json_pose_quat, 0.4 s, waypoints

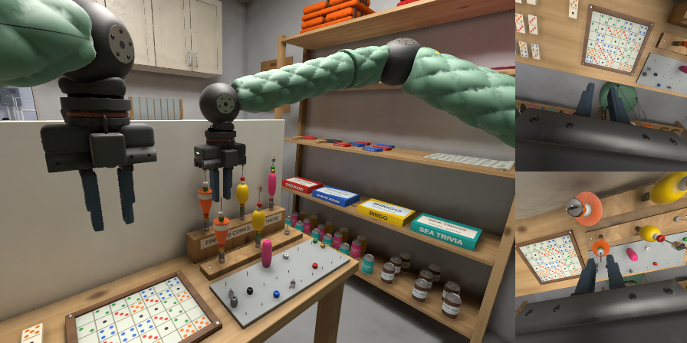R 701 176 202, 0 0 -100, 5 -100 0, 20. L 568 410 257, 0 0 -100, 5 -100 0, 24. Camera 215 438 401, 77 -58 -25, -60 -80 3
{"right": {"position": [0.701, 0.176, 0.202], "rotation": [0.002, 1.000, 0.023, 0.000], "gripper": 0.020}, "left": {"position": [0.568, 0.410, 0.257], "rotation": [0.002, 1.000, 0.023, 0.000], "gripper": 0.024}}

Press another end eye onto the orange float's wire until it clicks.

{"right": {"position": [0.670, 0.187, 0.217], "rotation": [-0.002, 1.000, 0.019, 0.001], "gripper": 0.019}, "left": {"position": [0.568, 0.410, 0.256]}}
